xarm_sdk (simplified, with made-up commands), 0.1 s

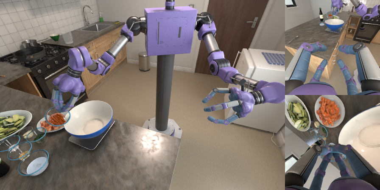R 627 -646 1099, 26 -50 -83, 71 68 -18, 2, tips 0 -11 178, 11 -1 178, 0 11 179, -11 2 179. L 713 55 1093, -10 -94 -34, -73 -16 67, 61, tips 0 40 179, 40 1 178, 0 -40 179, -40 0 178. Camera 1195 -276 1579, -79 4 -61, 8 100 -4
right.set_servo_cartesian([627.5, -646.0, 1099.1, -167.5, 32.1, 140.7])
right.set_gripper_position(10)
right.move_thumb(0.0, -10.7, 178.1)
right.move_index(11.2, -0.6, 177.9)
right.move_middle(-0.3, 11.2, 178.8)
right.move_ring(-10.5, 1.8, 179.1)
left.set_servo_cartesian([713.4, 54.9, 1093.1, 116.8, -41.7, -24.4])
left.set_gripper_position(264)
left.move_thumb(0.0, 40.0, 178.8)
left.move_index(39.8, 0.6, 178.4)
left.move_middle(-0.3, -40.3, 179.0)
left.move_ring(-39.8, -0.4, 178.3)

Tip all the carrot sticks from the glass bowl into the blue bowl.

right.set_servo_cartesian([602.2, -610.3, 1094.0, -159.3, 34.6, 146.8])
right.set_gripper_position(0)
right.move_thumb(0.0, 12.3, 162.8)
right.move_index(-18.8, 1.3, 155.9)
right.move_middle(-0.3, -23.5, 152.1)
right.move_ring(24.0, -0.6, 152.4)
left.set_servo_cartesian([713.5, 54.6, 1092.9, 116.8, -41.7, -24.4])
left.move_index(40.0, 0.5, 178.5)
left.move_middle(-0.8, -40.2, 179.0)
left.move_ring(-39.7, -0.2, 178.2)
